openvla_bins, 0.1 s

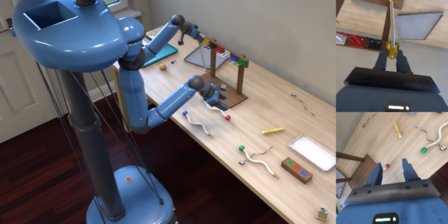R 279 -44 1622, 68 38 62, 0 85 -53, 55. L 189 -436 1945, 60 25 76, -58 -51 63, 28. Base. Camera 1288, -7 -74 -66

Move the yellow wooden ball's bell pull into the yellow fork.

128 128 128 128 128 128 149 132 127 132 128 128 128 55 128 128 128
